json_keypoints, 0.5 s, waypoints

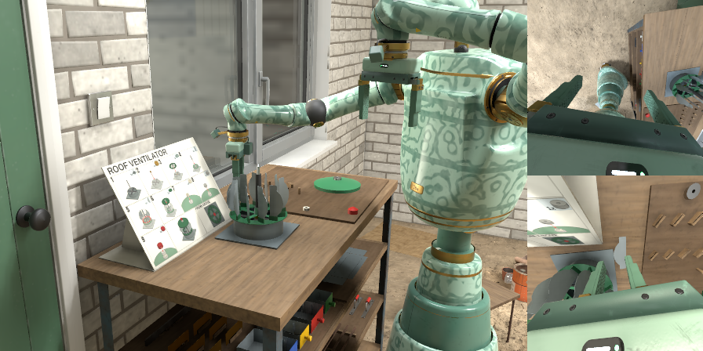R 569 -378 142, 0 -1 -100, -55 -83 1, 35. L 422 260 433, 0 0 -100, 43 -90 0, 110. Base. Camera 1010 1202 621, -30 -91 -28, -95 32 0
{"right": {"points": [569.6, -375.8, 262.2, 584.5, -354.8, 141.8, 554.1, -400.3, 142.6]}, "left": {"points": [421.5, 259.9, 553.4, 449.3, 201.1, 433.4, 393.9, 318.7, 433.3]}, "base": [0.0, 0.0, 0.000]}

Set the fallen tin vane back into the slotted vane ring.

{"right": {"points": [559.5, -397.9, 169.4, 577.7, -379.5, 49.1, 540.0, -419.1, 49.8]}, "left": {"points": [421.8, 260.1, 553.2, 449.5, 201.3, 433.3, 394.2, 319.0, 433.2]}}
